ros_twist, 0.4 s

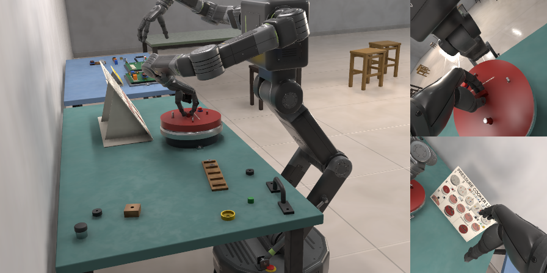R 394 -347 358, 0 0 -100, 94 34 0, 96, tips 15 -12 123, 21 106 124, 4 106 125, -13 107 122, -28 104 102. L 346 9 111, -5 2 -100, 100 4 -5, 14, tips 15 -31 125, 24 -60 126, 6 -61 126, -10 -43 56, -22 -42 51. Base. Camera 699 1640 609, -23 -91 -34, -96 26 -5

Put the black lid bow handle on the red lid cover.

right_twist: {linear: {x: 0.000, y: 0.000, z: 0.000}, angular: {x: 0.00, y: 0.00, z: 0.00}}
right_gripper: {position: 0.096}
right_thumb: {thumb_x: 0.000, thumb_y: 0.000, thumb_z: 0.000}
right_index: {index_x: 0.000, index_y: 0.000, index_z: 0.000}
right_middle: {middle_x: 0.000, middle_y: 0.000, middle_z: 0.000}
right_ring: {ring_x: 0.000, ring_y: 0.000, ring_z: 0.000}
right_little: {little_x: 0.000, little_y: 0.000, little_z: 0.000}
left_twist: {linear: {x: 0.000, y: 0.001, z: 0.009}, angular: {x: 0.00, y: 0.00, z: 0.02}}
left_gripper: {position: 0.024}
left_thumb: {thumb_x: 0.000, thumb_y: 0.001, thumb_z: 0.000}
left_index: {index_x: 0.000, index_y: -0.005, index_z: -0.001}
left_middle: {middle_x: 0.000, middle_y: -0.006, middle_z: -0.001}
left_ring: {ring_x: 0.000, ring_y: 0.003, ring_z: 0.012}
left_little: {little_x: 0.000, little_y: 0.004, little_z: 0.013}
cmd_vel: {linear: {x: 0.000, y: 0.000}, angular: {z: 0.000}}
